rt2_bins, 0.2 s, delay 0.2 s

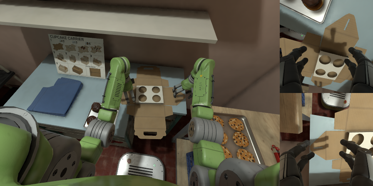R 548 -205 94, -2 14 -99, -14 98 14, 80, tips 18 -51 147, 18 45 146, -18 45 146, -18 -42 144. L 497 134 107, 3 -10 -99, 93 38 -1, 112, tips 18 67 147, 18 -61 147, -18 -61 147, -18 61 147. Base. Head 8 57. Camera 103 10 747, 54 8 -84, 14 -99 0

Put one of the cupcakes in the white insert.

0 128 128 128 128 128 128 151 128 133 122 128 125 126 128 125 126 128 128 128 105 155 128 133 130 153 84 128 124 128 128 131 128 128 131 128 128 128 128 128 128 128 128 128
